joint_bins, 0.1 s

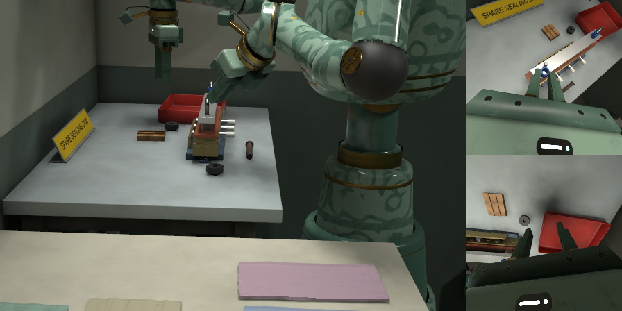R joints 30 34 -32 92 84 -123 -131, 448 -291 918, 1 -1 -100, 35 -94 1, 48. L joints 6 31 -58 127 22 -70 -138, 305 18 934, 50 -50 -71, -71 -70 0, 16. Torso joints 449. Base. Camera 249 1390 1202, 2 -96 -27, -100 -2 3

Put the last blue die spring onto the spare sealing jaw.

128 128 128 128 128 128 128 112 129 127 128 128 130 125 128 0 128 128 128 128
